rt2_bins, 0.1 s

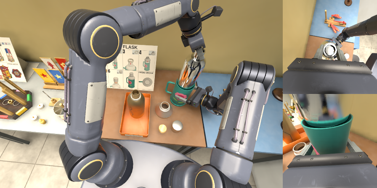R 539 -125 105, 45 85 -27, 88 -47 0, 103. L 541 -127 397, 13 -52 -85, -97 -23 0, 40. Base. Head 13 58. Camera 41 14 798, 51 12 -85, 22 -97 0

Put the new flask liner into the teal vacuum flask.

0 128 128 128 128 128 128 38 128 128 117 128 128 128 185 128 128 128 128 128
